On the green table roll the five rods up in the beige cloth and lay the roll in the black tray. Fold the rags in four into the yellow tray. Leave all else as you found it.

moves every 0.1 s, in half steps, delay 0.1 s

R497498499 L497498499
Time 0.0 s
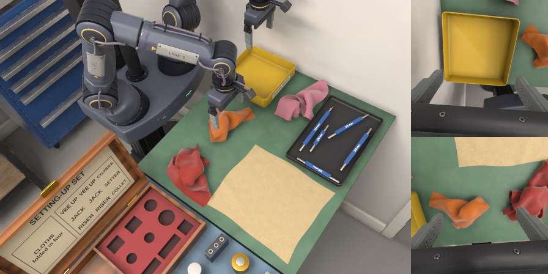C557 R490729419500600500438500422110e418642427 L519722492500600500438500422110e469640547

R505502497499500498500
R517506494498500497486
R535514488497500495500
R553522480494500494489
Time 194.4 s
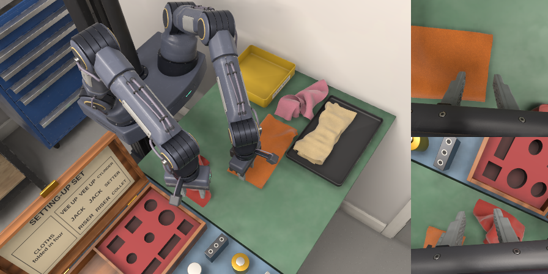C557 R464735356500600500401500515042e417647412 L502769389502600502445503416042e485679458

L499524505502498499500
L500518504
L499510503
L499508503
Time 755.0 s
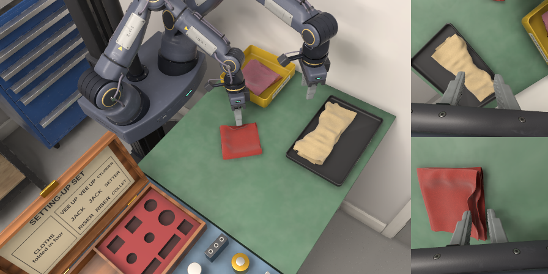C557 R498769441504594467489533594024e439671493 L551724431500600500488500599044e504660494

R494474518520500502500
R495462508523498503500
R494452490523496503500
R490450471521492504500
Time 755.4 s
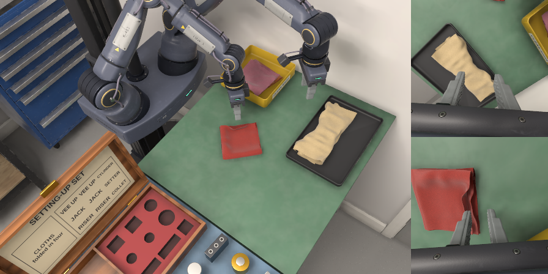C557 R497764443502598480487520597024e438665487 L551724432500600500488500599044e504660494

R485450448515486505500
R480454432512482504500
R480456421511478503500
R478456417508478502500
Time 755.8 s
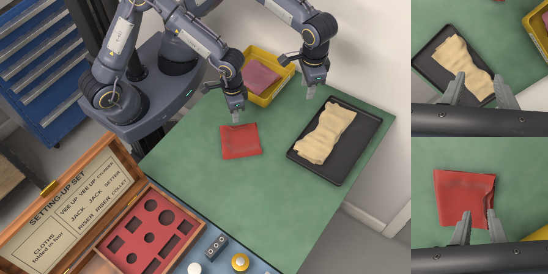C557 R494753430501600492475508596024e436653469 L551724431500600500488500599044e504660494

R478456413508478502500
R477456416508478502506
R479458415508476502500
R478464417507474503500
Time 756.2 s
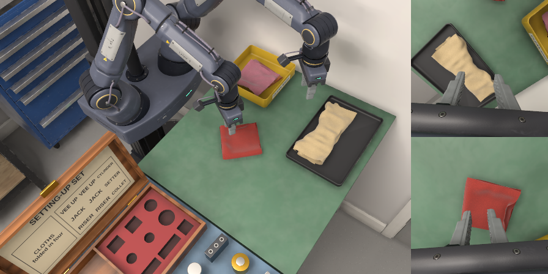C557 R490745412501600498460502591024e433648453 L550724431500600500488500599044e504660494

R479472419504470502500
R480478424501468502500
R480482421500466500500
R480484421500466500500
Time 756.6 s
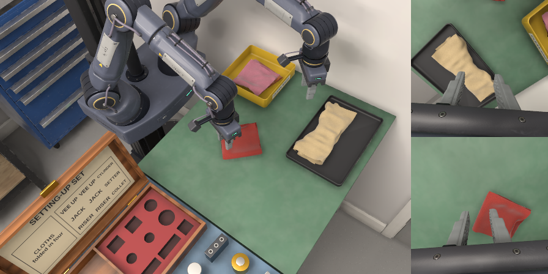C557 R486740396500600500440500580030e432646441 L550724431500600500488500599044e504660494

R480486421500466500500
R481486425500466500500
R481484423499466498500
R480484424499466498500
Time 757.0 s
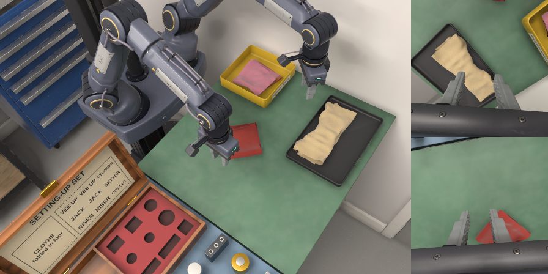C557 R483737382500600500425500566030e431647432 L550724431500600500488500599044e504660494

R480486424500466500500
R480486424500466500500
R482486427500468500500
R483488433499470498500
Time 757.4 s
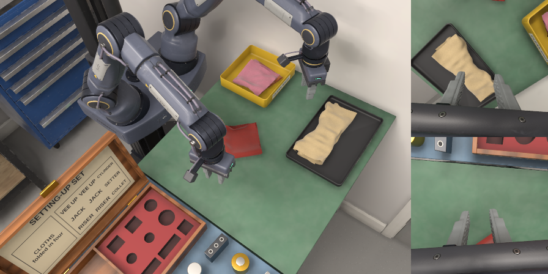C557 R479735366500600500411500546030e429649422 L550724431500600500488500599044e504660494

R487490447498476501500
R491492466500484500500
R495496484
hold
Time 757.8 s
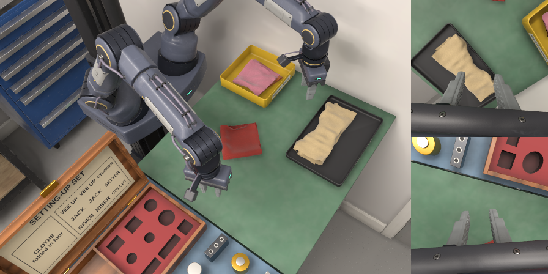C557 R477733355500600500405500531030e429652414 L550724431500600500488500599044e504660494

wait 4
R499498503
hold
hold
hold
L487506498
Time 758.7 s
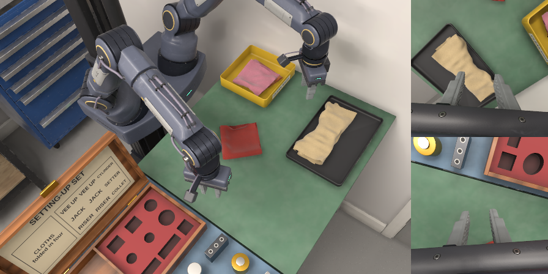C557 R477733356500600500405500532030e429651414 L550724431500600500488500599044e504660494

L474512492
L453524484502500499500
L437532477
L425540473503500501500
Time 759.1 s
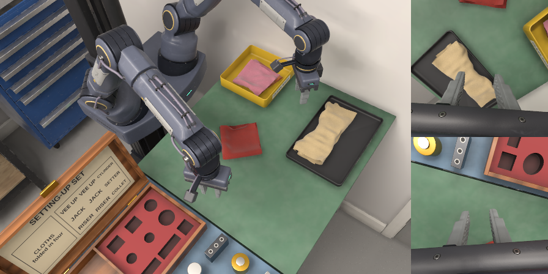C557 R477733356500600500405500532030e429651414 L544727429500600501488499599044e502659494

L421540470e475494478
R499500503 L420544469503500501500
L421542470
L419544470
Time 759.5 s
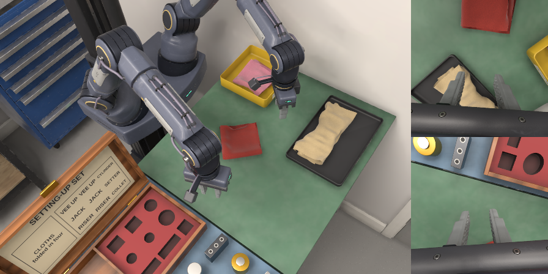C557 R477733356500600500405500532030e429652414 L527737422500600503488497599044e496657489

L419544470501500502500
L424544471503500501500
L431546474503500501507
L440550478
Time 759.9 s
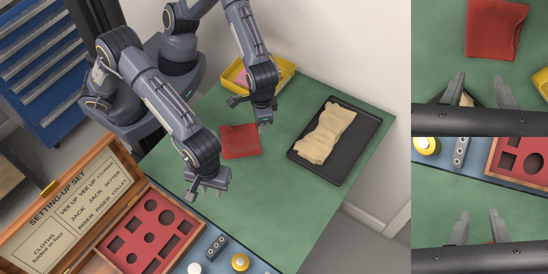C557 R477733356500600500405500532030e429652414 L511747416500600504488496599044e492658483

L451554485
L465556488
L474558492
L478556495
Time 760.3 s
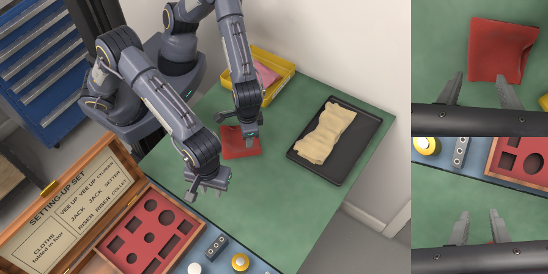C557 R477733356500600500405500532030e429652414 L504757413499600505488495599051e491660479

L481552495
L484542496
L490526499
L496512500
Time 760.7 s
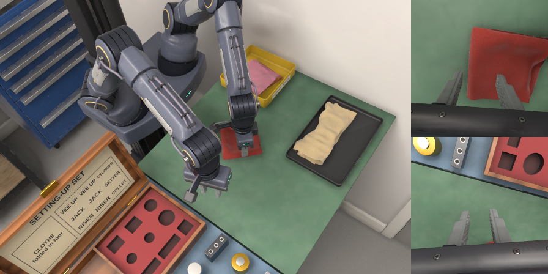C557 R477733356500600500405500532030e429652414 L500767411499600505488495599051e491665473

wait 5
L499498503
hold
hold
L499502503
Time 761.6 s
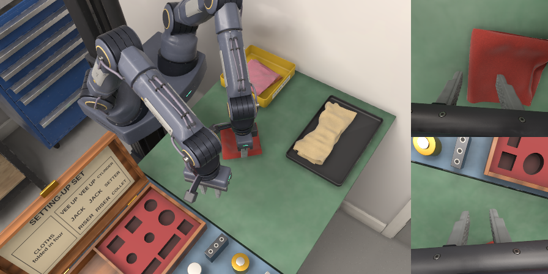C557 R477733356500600500405500532030e429652414 L500768411499600504488495599051e491665473

L499508503
L499516503
L499520503
L499520503
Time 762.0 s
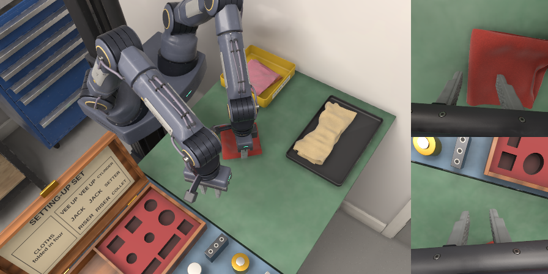C557 R477733356500600500405500532030e429652414 L500771411499600505488495599051e492666472

L499518503
L499516503
L499512503
L498510501
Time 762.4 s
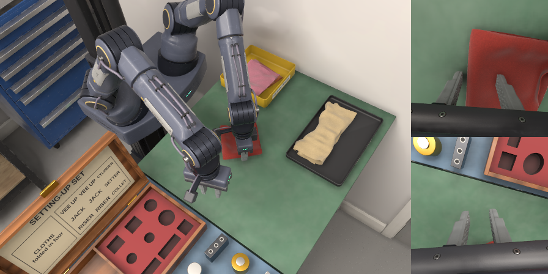C557 R477733356500600500405500532030e429652414 L500774412499600505488495599051e492668471

L500506500
L500504500
L498506501
hold
hold
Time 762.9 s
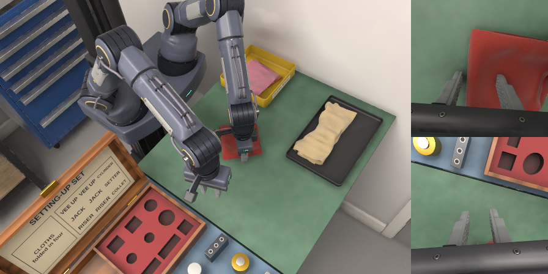C557 R477733356500600500405500532030e429652414 L500775411499600505488495599051e492669470

hold
L499506503497500499495
hold
L499506505498500501492
L499506505500500500500
L499506505500500500494
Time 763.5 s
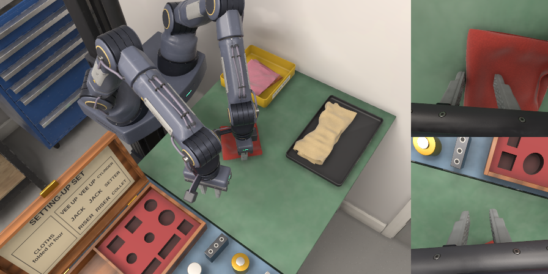C557 R477733356500600500405500532030e429652414 L500775412499600505488495599043e492668471

L498506508
L498506508500500500496
L498506508
L498506508500500500496
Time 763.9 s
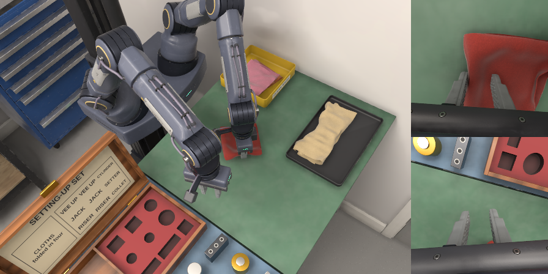C557 R477733356500600500405500532030e429652414 L500775413499600505488495599034e492668471

L498506508
L498506508500500500495
L498506508
L498506508503500501496
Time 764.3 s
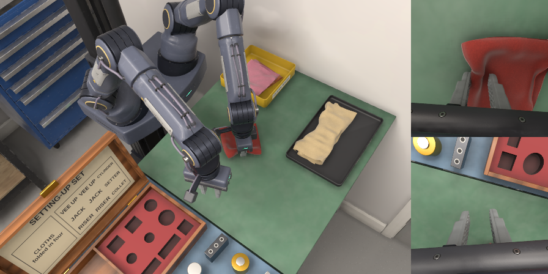C557 R477733356500600500405500532030e429652414 L500775414499600506488494599026e492668471

hold
L498506508503500501496
L498506508500500500500
L498506508500500500495
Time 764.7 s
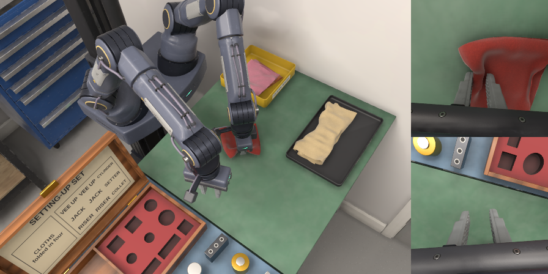C557 R477733356500600500405500532030e429652414 L500775415499600507488493599019e492668471

L497506511
L497506511500500500494
hold
L499506510500500500495
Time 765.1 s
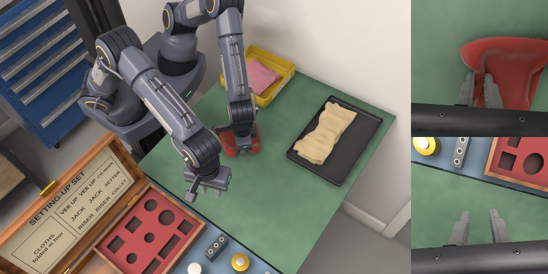C557 R477733356500600500405500532030e429652414 L500775415499600507488493599013e492667472

L499506510
L497508511
hold
L496506509501500502494
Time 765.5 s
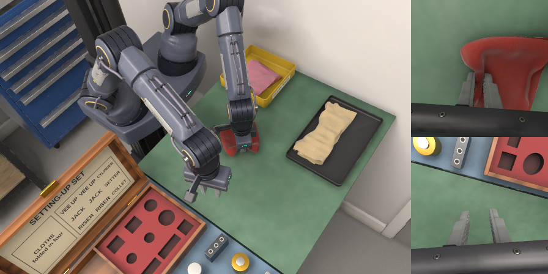C557 R477733356500600500405500532030e429652414 L500775416499600507487493599012e492666472

L498506508
L498508508500500500495
L499508505500500500495
L499506505502500499495
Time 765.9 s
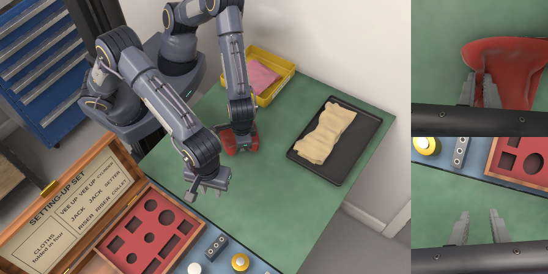C557 R477733356500600500405500532030e429652414 L499775417499600507487493599011e492666473

hold
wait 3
L499504505
L497500507501502502500
L498492508504502502500
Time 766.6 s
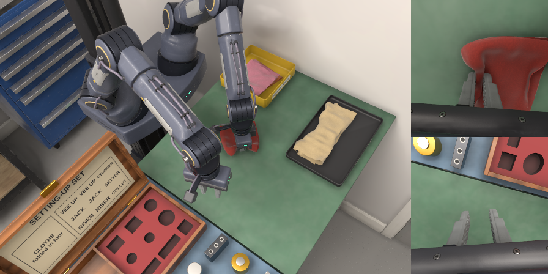C557 R477733356500600500405500532030e429652414 L500775417500600507487493599011e492666473

L498482508507500500500
L498472508510500501500
L498470508513500502500
L499474505510500501500
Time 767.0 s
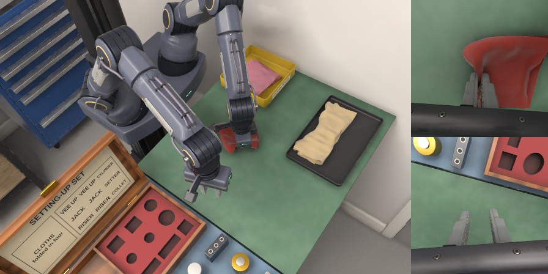C557 R477733356500600500405500532030e429652414 L499771418498599513488487598004e491665473

L498482504507500500500
hold
L499496503503500501500
hold
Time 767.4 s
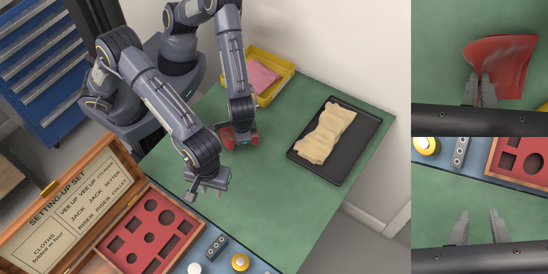C557 R477733356500600500405500532030e429652414 L499768419498598517488483598004e491665472

hold
L499494505
L498486508503500501500
L498474513508500502500
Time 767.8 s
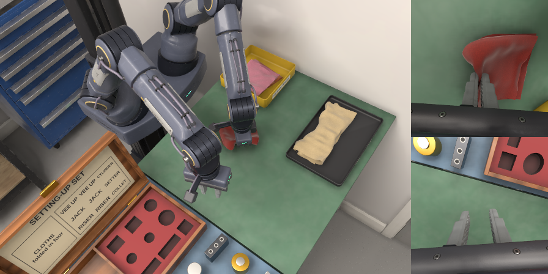C557 R477733356500600500405500532030e429652414 L499768419498598518488482598004e491665472

L499464517513500502500
L498458520514500501500
L496454521514500501500
L496452521513500502500
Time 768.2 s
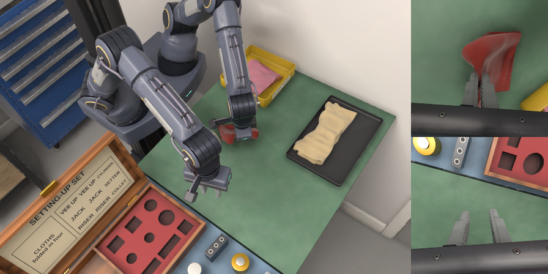C557 R477733356500600500405500532030e429652414 L499761422497597525488475596004e490664473

L496452521513500502500
L496454521513500502500
L497454518513500502500
L497454518510500501500
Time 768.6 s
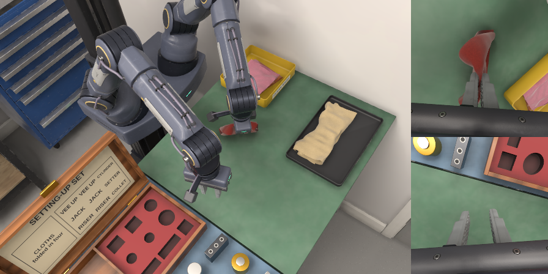C557 R477733356500600500405500532030e429652414 L498752425496594534488466593004e488661475

L498458515508500502500e488490503
L497468514507500500500e491492501
L497478511e495496499
L500488507503500501500
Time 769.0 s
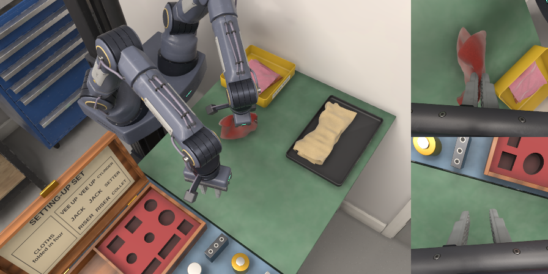C557 R477733356500600500405500532030e429652414 L498744428495592540489460591004e486659476

hold
hold
hold
hold
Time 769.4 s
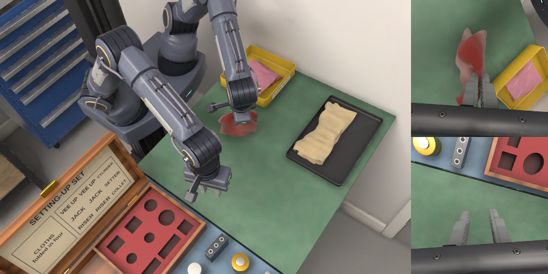C557 R477733356500600500405500532030e429652414 L498742429495591541489459591004e486659476

hold
hold
hold
hold
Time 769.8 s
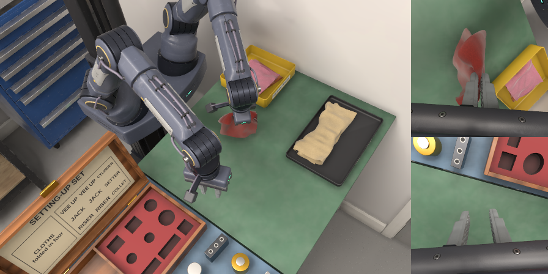C557 R477733356500600500405500532030e429652414 L498742429495591541489459591004e486659476

hold
hold
hold
hold
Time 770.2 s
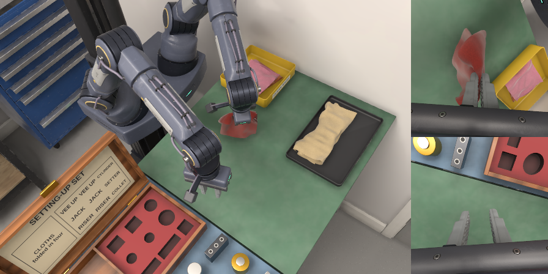C557 R477733356500600500405500532030e429652414 L498742429495591541489459591004e486659476

hold
hold
hold
hold
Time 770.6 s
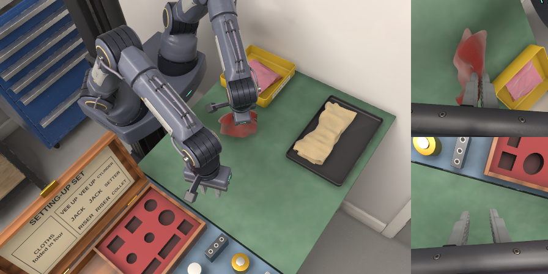C557 R477733356500600500405500532030e429652414 L498742429495591541489459591004e486659476

hold
L500492507500498500500
L503486512502496499500
L506476522502492499500
L508470528503490501500
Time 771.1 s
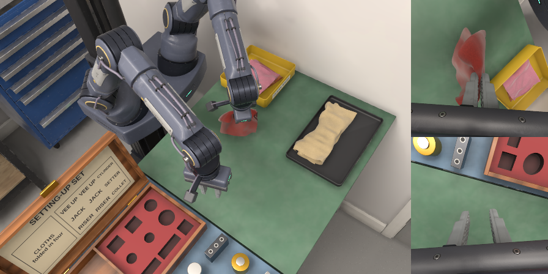C557 R477733356500600500405500532030e429652414 L498741430494591541487458590004e486658477

L509464534503486501500
L511460538503486501500
L512460539503486501500
L511462542503484501500
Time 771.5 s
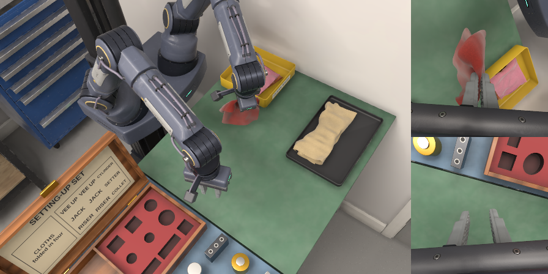C557 R477733356500600500405500532030e429652414 L501732438490590542478457587004e487654485

L510470548503482501500
L510478555503480501500
L510484559503478501500
L509488562503478501500
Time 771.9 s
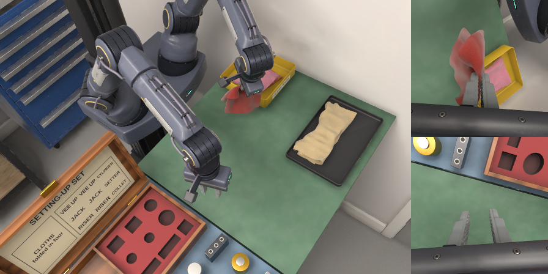C557 R477733356500600500405500532030e429652414 L503728448484589542466455583004e488649494

L509490565501476502500
L509490565501476502500
L510490564503476501500
L510490564503478501500
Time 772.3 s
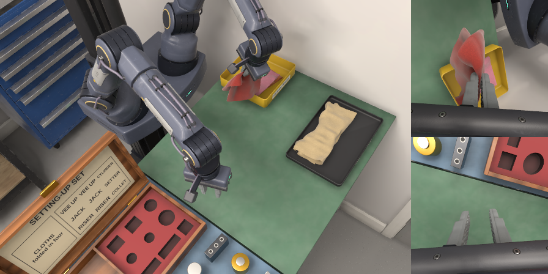C557 R477733356500600500405500532030e429652414 L505726459477589539455454577004e488647502

L509492565503478501500
L508492563501478502500
L506494560501482502500
L505496558503484501500
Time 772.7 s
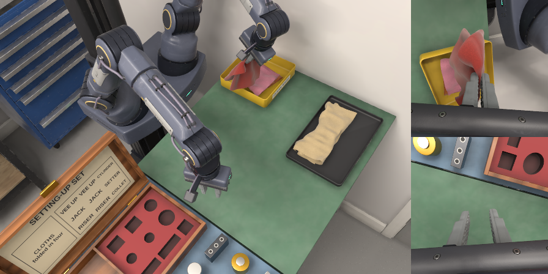C557 R477733356500600500405500532030e429652414 L508725473469588536443453567004e487643514

L504498556503486501500
L504498556501486502500
L503498555501486502500
L501498548503488501500
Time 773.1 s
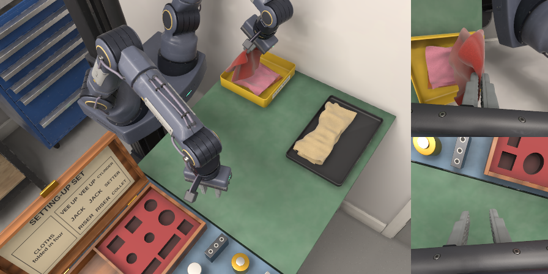C557 R477733356500600500405500532030e429652414 L509725483466588534438452562004e485642520

L501498537502492499500
L500500523500494500500
L500498512
L499498505
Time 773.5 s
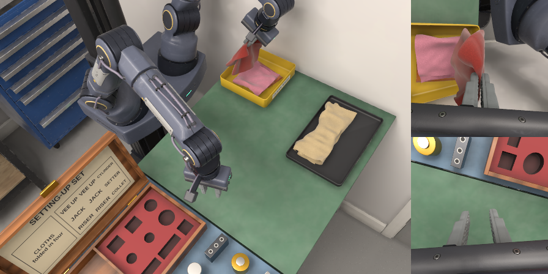C557 R477733356500600500405500532030e429652414 L509725490463587532434451557004e484641525

hold
L498500501
hold
hold
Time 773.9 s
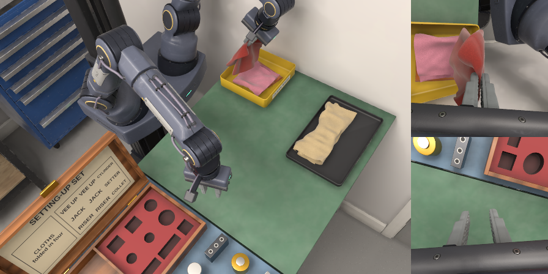C557 R477733356500600500405500532030e429652414 L509725490463587532434451557004e484641526

L497500499
hold
hold
hold
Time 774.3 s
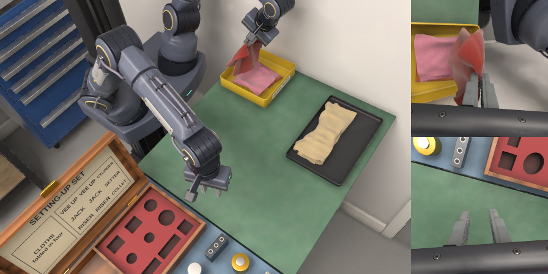C557 R477733356500600500405500532030e429652414 L509725490463587532434451557004e484641525

hold
hold
L497500507
L497502514500498500500
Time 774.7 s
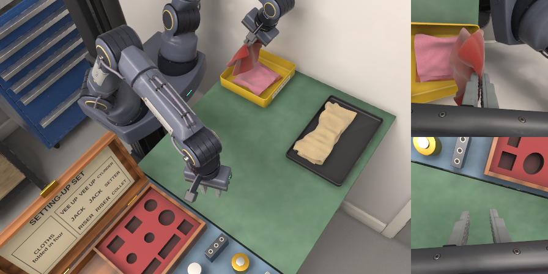C557 R477733356500600500405500532030e429652414 L509725490463587532434451557004e484641526

L495506526500496500500
L495508534500494500500
L494510536500494500500
L495512534
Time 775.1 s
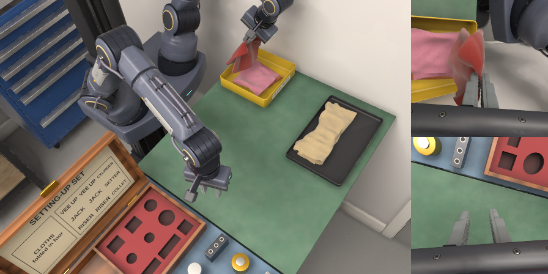C557 R477733356500600500405500532030e429652414 L508726495462587531433451556004e483641528

L495516526500496500500
L498518515
L499522505
L502522499
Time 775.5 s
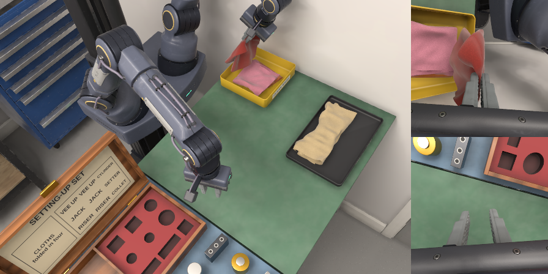C557 R477733356500600500405500532030e429652414 L508730500461587530431451554004e482641531

L505522497
L509520495
L509520492
L508518490
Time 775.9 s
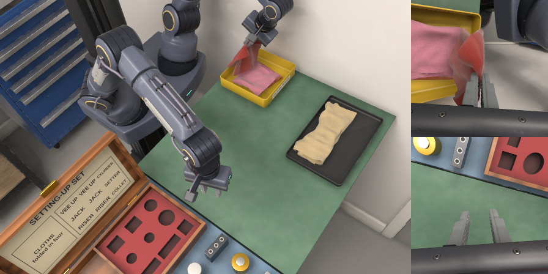C557 R477733356500600500405500532030e429652414 L510735498461587530432451554004e485642527

L509518492
L509518492
L508518493
L506516494
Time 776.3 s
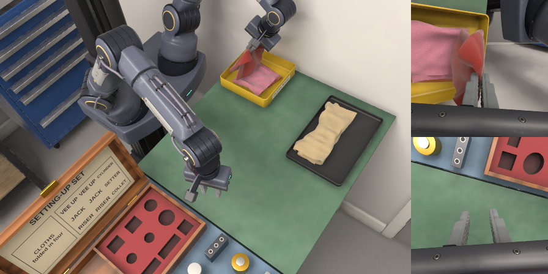C557 R477733356500600500405500532030e429652414 L512739497461587530432451554004e487643525

L505512497
L503508498
L500504500
hold
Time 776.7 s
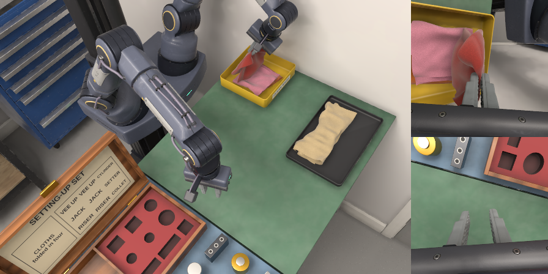C557 R477733356500600500405500532030e429652414 L513741496461587530432451554004e489644522

hold
hold
hold
hold
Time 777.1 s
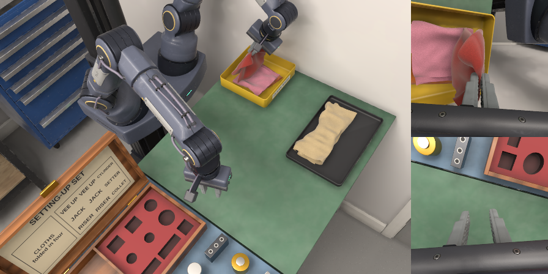C557 R477733356500600500405500532030e429652414 L513741496461587530431451554004e489644522

hold
hold
hold
L500500500
L501504497
